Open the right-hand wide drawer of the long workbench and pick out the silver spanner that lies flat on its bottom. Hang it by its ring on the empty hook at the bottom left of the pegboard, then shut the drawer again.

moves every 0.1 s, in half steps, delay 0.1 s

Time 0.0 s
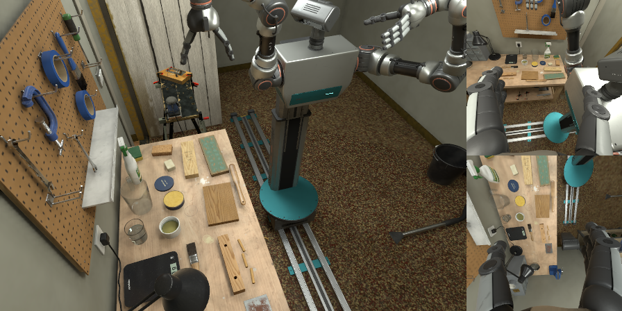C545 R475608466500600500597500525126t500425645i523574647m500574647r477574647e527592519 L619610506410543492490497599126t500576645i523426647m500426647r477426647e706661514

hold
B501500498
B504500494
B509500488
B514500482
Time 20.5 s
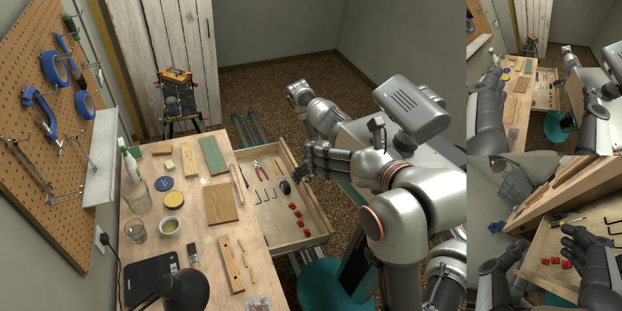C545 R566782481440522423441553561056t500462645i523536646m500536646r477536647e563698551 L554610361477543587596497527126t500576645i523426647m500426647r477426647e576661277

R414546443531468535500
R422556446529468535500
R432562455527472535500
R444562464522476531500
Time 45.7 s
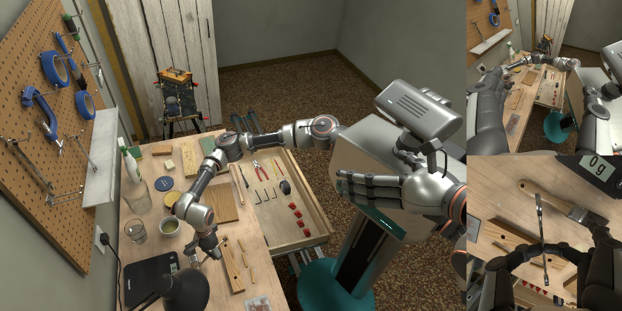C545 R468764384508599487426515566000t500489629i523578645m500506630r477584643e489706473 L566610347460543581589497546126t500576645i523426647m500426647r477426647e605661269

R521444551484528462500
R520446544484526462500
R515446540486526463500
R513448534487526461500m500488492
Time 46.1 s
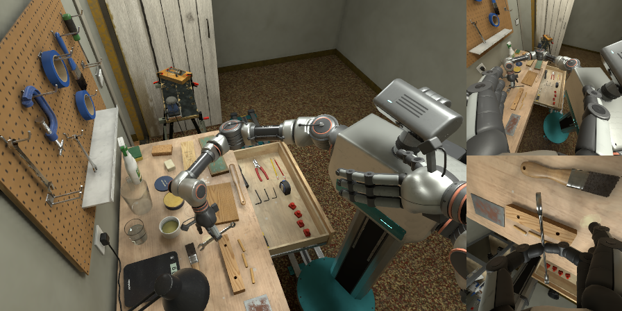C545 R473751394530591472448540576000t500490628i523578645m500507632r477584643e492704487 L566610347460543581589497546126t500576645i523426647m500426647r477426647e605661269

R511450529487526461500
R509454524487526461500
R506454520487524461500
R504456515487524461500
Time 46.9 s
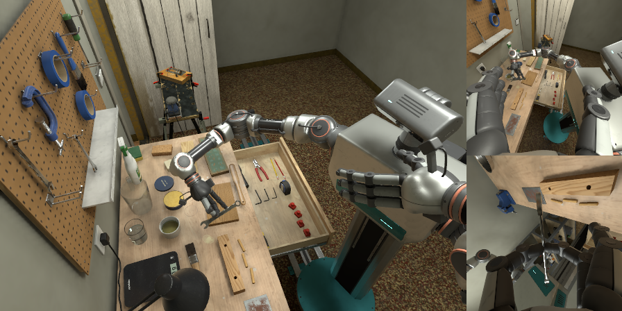C545 R476730402557555439513568572000t500490628i523578645m500507632r477584643e499704500 L566610347460543581589497546126t500576645i523426647m500426647r477426647e605661269

R496462498487522461500
R494462495487522461500
R493464492487524461500
R491464491485524460500
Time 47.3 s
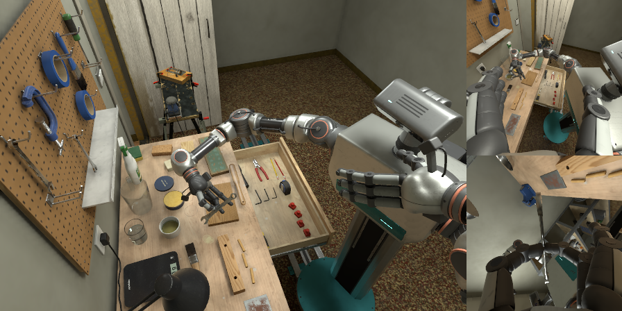C545 R475721401558530424545565561000t500490628i523578645m500507632r477584643e502705504 L566610347460543581589497546126t500576645i523426647m500426647r477426647e605661269

R490464489486522459500
R489464486488522459500t500507495m500487491
R485462485487522461500
R484462482488522459500e511502514
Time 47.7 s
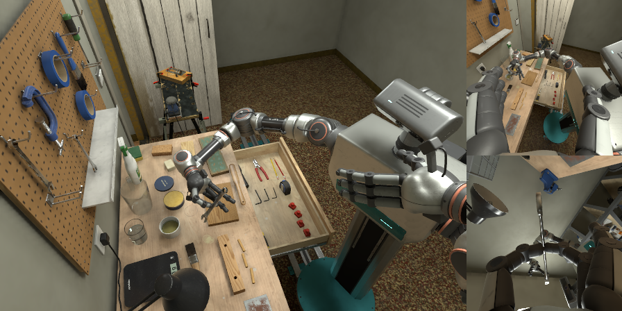C545 R472712398549505413573552544000t500490628i523578645m500507632r477584643e505707507 L566610347460543581589497546126t500576645i523426647m500426647r477426647e605661269

R481462478488522459500
R479460478489520460500
R476458476490520458500
R473458473491520457500
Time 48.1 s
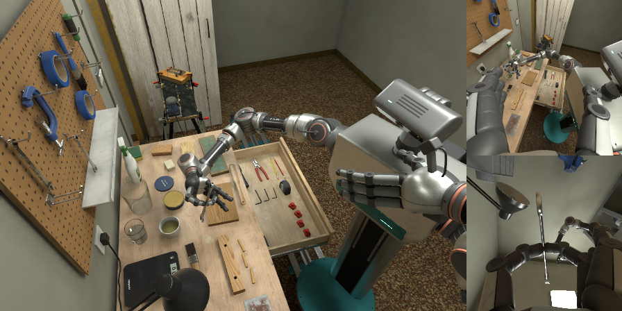C545 R468704394535487407590532529000t500490628i523578645m500507632r477584643e507708508 L566610347460543581589497546126t500576645i523426647m500426647r477426647e605661269

R469456471493518457500
R466452469494516456500
R463450466494514454500
R457446463496512455500
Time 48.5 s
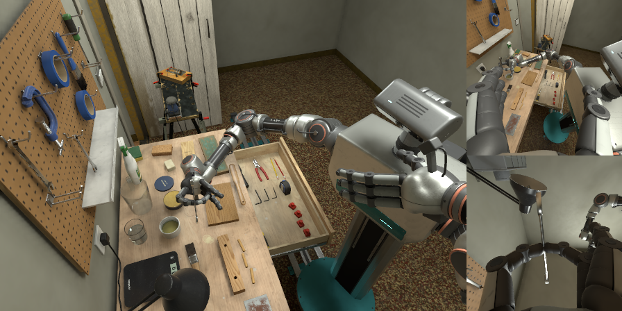C545 R461694388515473405599501516000t500490628i523578645m500507632r477584643e507711507 L566610347460543581589497546126t500576645i523426647m500426647r477426647e605661269

R453444464498510455500
R449442462498510455500t500506496m500487490
R445440462499508453500
R440438462502504452500
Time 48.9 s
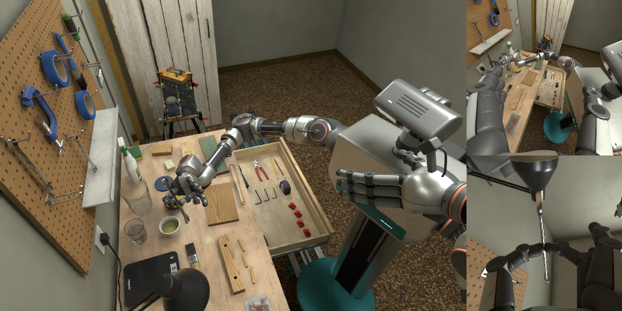C545 R450681379497469405594466509000t500490628i523578645m500507631r477584643e503711501 L566610347460543581589497546126t500576645i523426647m500426647r477426647e605661269

R437438461501502454500
R438440463502502457500
R441444469504500462500
R449450477503498469500
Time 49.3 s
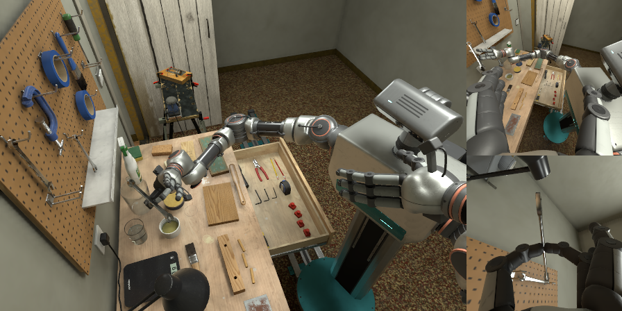C545 R434667370485473405574433507000t500490628i523578645m500506631r477584643e493699491 L566610347460543581589497546126t500576645i523426647m500426647r477426647e605661269

R458458481503498473500
R467466485503500479500
R474474490502500486500
R485486493
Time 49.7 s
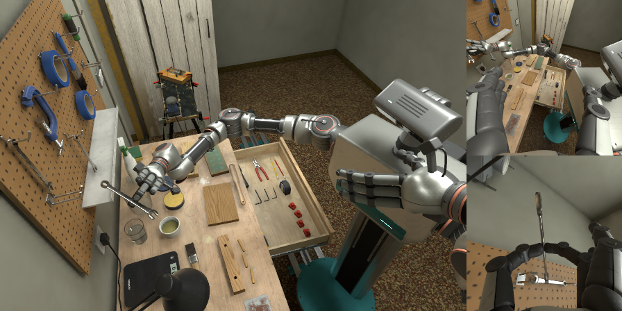C545 R426660366482478404560420507000t500490628i523578645m500506631r477584643e489691486 L566610347460543581589497546126t500576645i523426647m500426647r477426647e605661269

hold
R499498502500502500500
hold
hold
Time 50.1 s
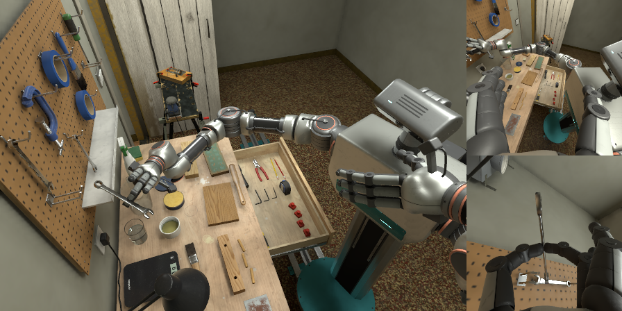C545 R424658366481479404558419506000t500490628i523578645m500506631r477584643e489689485 L566610347460543581589497546126t500576645i523426647m500426647r477426647e605661269

hold
R490494489
R480488482499500497500
R474488480499502497500
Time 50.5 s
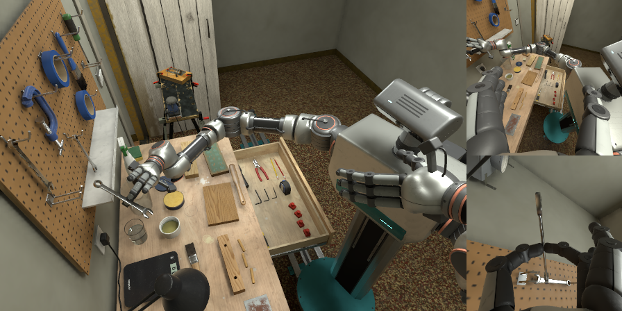C545 R423657364481479404558419506000t500490628i523578645m500506631r477584643e488688482 L566610347460543581589497546126t500576645i523426647m500426647r477426647e605661269

R474492480
R479498484
R485502489
R491502496t500506497m500486490
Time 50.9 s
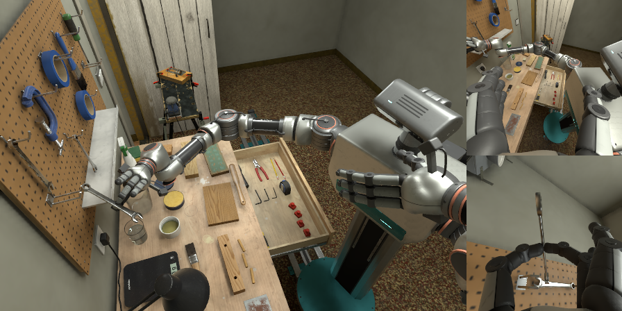C545 R417656360480479404557418506000t500490628i523578645m500506631r477584643e486687476 L566610347460543581589497546126t500576645i523426647m500426647r477426647e605661269

hold
hold
hold
hold
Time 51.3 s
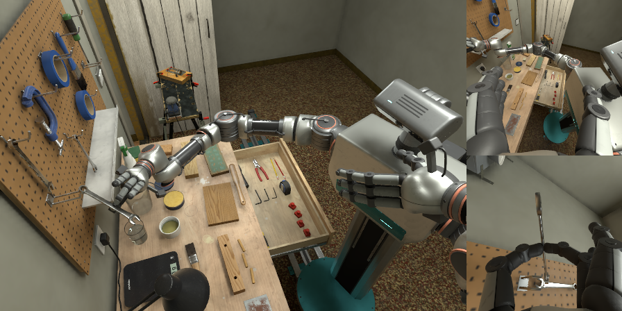C545 R417656360480479404557418506000t500490629i523578645m500506631r477584643e486687476 L566610347460543581589497546126t500576645i523426647m500426647r477426647e605661269

R495508498
R489516495501500503500
R489520495500500509500
R488522497501502513500
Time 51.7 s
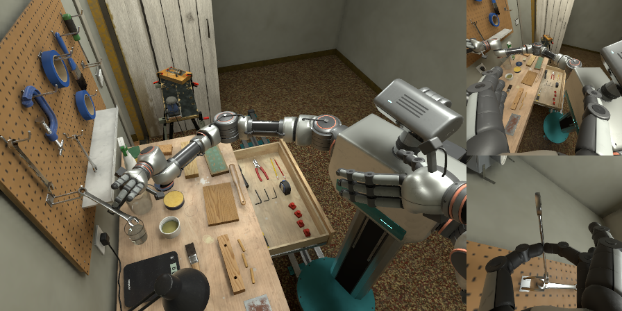C545 R415659359480478404559420506000t500490629i523578645m500506631r477584643e485688474 L566610347460543581589497546126t500576645i523426647m500426647r477426647e605661269

R487522499502500516500
R487522501503500517500
R487518501503502517500
R487516499505502518500e497498488
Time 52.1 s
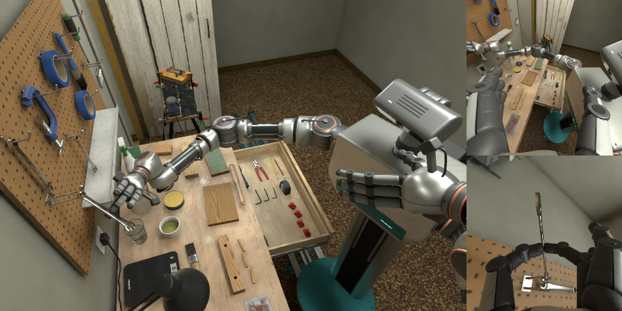C545 R412663359482478404568427504000t500490629i523578645m500506631r477584643e485690472 L566610347460543581589497546126t500576645i523426647m500426647r477426647e605661269

R487514501505500518500e499494488
R486512502505502518500
R487514501505502518500
R487512501505502518500
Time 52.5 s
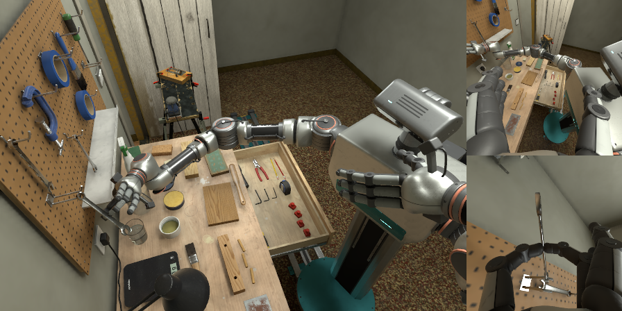C545 R409667359484479403579438500000t500490629i523578645m500506631r477584643e484690468 L566610347460543581589497546126t500576645i523426647m500426647r477426647e605661269

R484512502507502519500
R484510502508502517500
R484508502508502517500
R484508502508502517500
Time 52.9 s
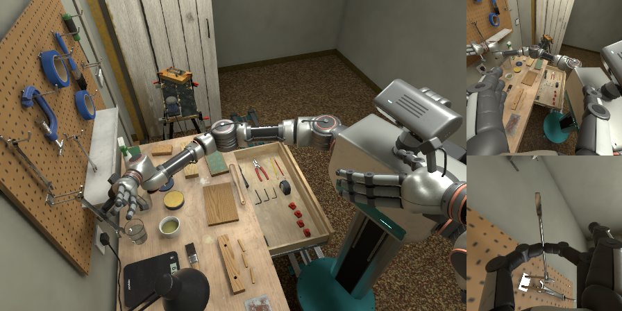C545 R406669360485482403585448497000t500490629i523578645m500506631r477584643e484690465 L566610347460543581589497546126t500576645i523426647m500426647r477426647e605661269

R483508503508504517500
R483508503510504517500
R483508503511504516500
R483506503511504514500
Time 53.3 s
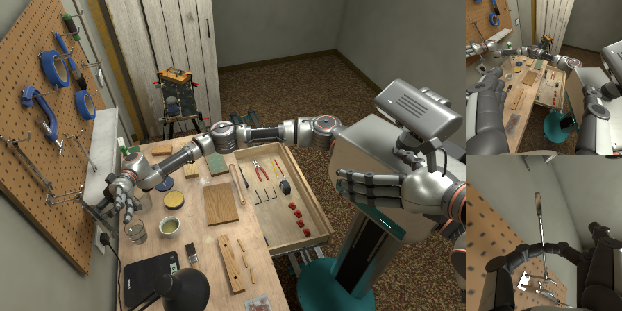C545 R402671360485488402592462491000t500490629i523578645m500506631r477584643e483688460 L566610347460543581589497546126t500576645i523426647m500426647r477426647e605661269

R480506504510504513500
R483506503510504511500
hold
R497502501
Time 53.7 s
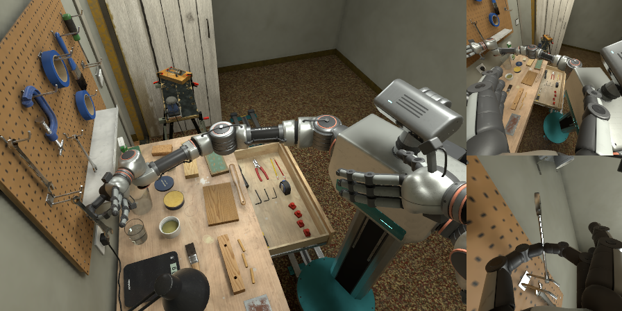C545 R398672361483493402594470486000t500490629i523578645m500506631r477584643e483687458 L566610347460543581589497546126t500576645i523426647m500426647r477426647e605661269

R499502502500500500500
Rm500486489
hold
hold
Rt500503499m500493495r500502499
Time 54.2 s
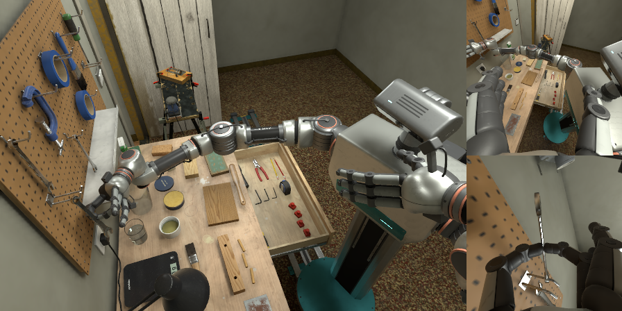C545 R398673361483493402594470486000t500490629i523578645m500506631r477584643e483687458 L566610347460543581589497546126t500576645i523426647m500426647r477426647e605661269

Rt500501500m500500501r500501500
Rt500499500m500501500
R500502500t500498499m500502500
Rt500497500m500503500r500499500
Rt500496500i500503499m500505500r500502499
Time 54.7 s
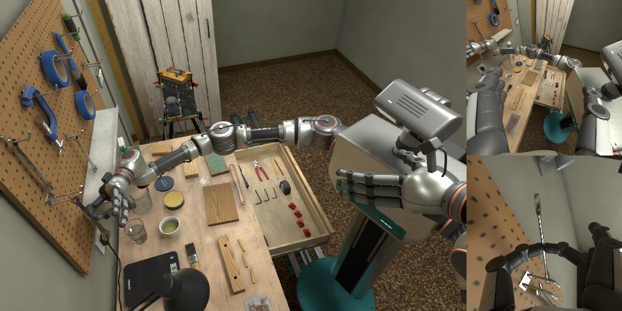C545 R398673361483493402594470486000t500489629i523578645m500506631r477585643e483687458 L566610347460543581589497546126t500576645i523426647m500426647r477426647e605661269

Rt500491500i500512494m500511500r500510493
Rt500487500i500514492m500515500r500512492
Rt500486501i500514492m500514500r500511492
Ri500513491
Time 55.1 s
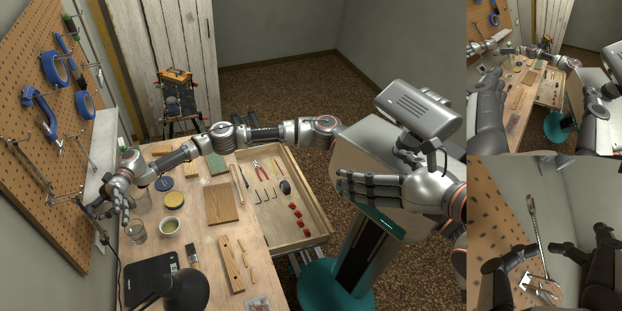C545 R398673361483493402594470486021t500480629i523588639m500518631r477592638e483687458 L566610347460543581589497546126t500576645i523426647m500426647r477426647e605661269

Ri500511492r500504496
Ri500508494r500504496
Rt500499500i500505496r500504496
Rt500499499r500503497
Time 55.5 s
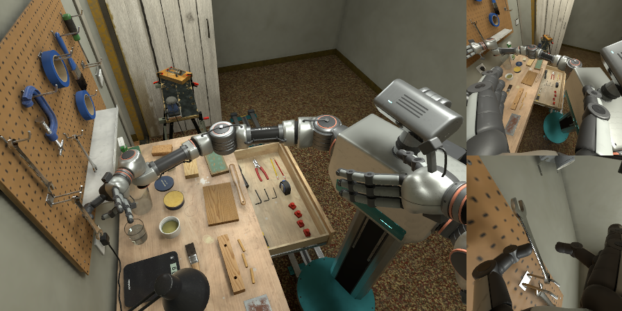C545 R398673361483493402594470486035t500472630i523601630m500525631r477596635e483687458 L566610347460543581589497546126t500576645i523426647m500426647r477426647e605661269

Rt500500499
hold
hold
R498502499r500505496
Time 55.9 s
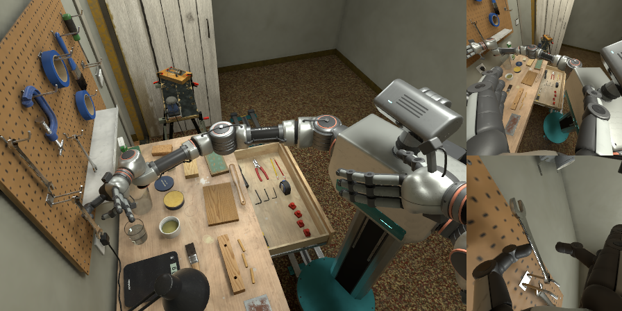C545 R398673361483493402594470486035t500472629i523602630m500525631r477595636e483687458 L566610347460543581589497546126t500576645i523426647m500426647r477426647e605661269

hold
R496504500
R496504500r500504497
R496504500t500501500r500504496
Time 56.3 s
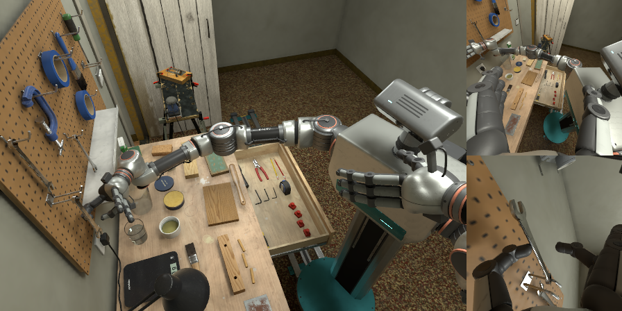C545 R398673361483493402594470486035t500472629i523602630m500525631r477599633e483687457 L566610347460543581589497546126t500576645i523426647m500426647r477426647e605661269

R495502502
R495502502t500502500
R498502505
R501500513t500501500
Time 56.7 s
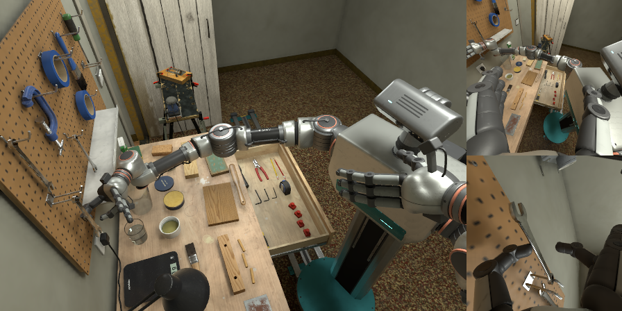C545 R397674362483493402594470486034t500473629i523602630m500525631r477602629e483687455 L566610347460543581589497546126t500576645i523426647m500426647r477426647e605661269

R504500520
R507500523
R510498531
R519496537
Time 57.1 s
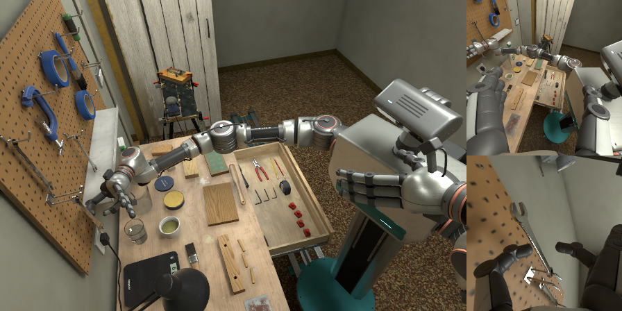C545 R398674366483493402594470486034t500473629i523602630m500525631r477602629e483687460 L566610347460543581589497546126t500576645i523426647m500426647r477426647e605661269

R531494544
R543494550
R553496552
R558502548
